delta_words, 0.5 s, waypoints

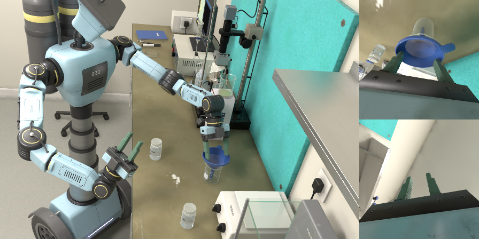R -57 778 976, 43 -88 20, -76 -23 61, 36. L 268 977 1182, 19 87 -45, 90 3 43, 77. Camera 1118, 7 57 82, 99 -12 0

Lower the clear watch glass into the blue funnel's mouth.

R right 0 L left 8 up 79 away 20 open 23
